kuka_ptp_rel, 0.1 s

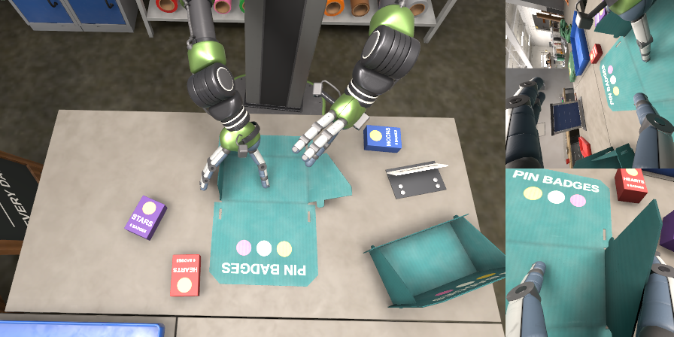R joints -17 -8 85 38 -47 58, 518 -73 832, 67 -4 -75, 18 -96 21, 126, tips 0 -76 145, 12 74 146, -12 74 147. L joints -7 -17 111 15 -70 -33, 496 76 974, 74 -57 -36, -29 22 -93, 126, tips 0 75 145, 12 -74 147, -12 -74 147. Torso joints 757. Base. Camera 787 -6 1596, -37 -4 -93, -11 99 1

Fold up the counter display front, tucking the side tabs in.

L: PTP_REL {A1 -5.06, A2 -2.40, A3 -0.40, A4 -2.96, A5 3.95, A6 7.20}
